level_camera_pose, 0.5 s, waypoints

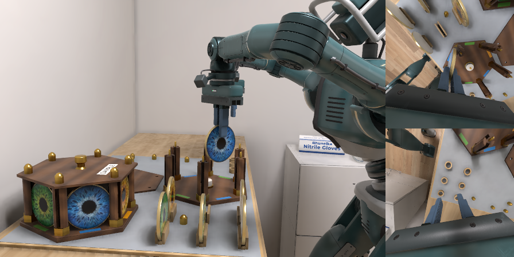R 126 169 1333, 1 100 0, -91 0 -41, 36. L 75 168 957, 0 100 0, -58 1 81, 6. Base. Camera 373, 0 17 99, 100 -1 0
R531542583501600500409500459036 L519542489500600500442501581006 B500500500

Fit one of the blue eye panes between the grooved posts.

L521545495500600500459500591000
